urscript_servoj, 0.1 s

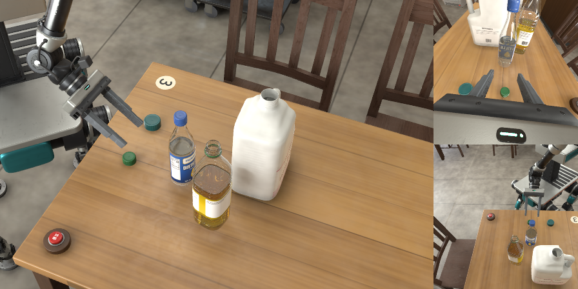R joints -53 66 -29 128 -16 -70 -153, 480 265 109, 61 53 -59, 65 -76 0, 68. Torso joints 277. Camera 1453 68 1205, -59 27 -76, 39 92 2
servoj([-0.9185, 1.1570, -0.4992, 2.2415, -0.2869, -1.2171, -2.6691])
rq_move(120)
set_torso([0.277])

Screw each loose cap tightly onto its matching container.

servoj([-0.9151, 1.3213, -0.4952, 2.1973, -0.2256, -1.3385, -2.6547])
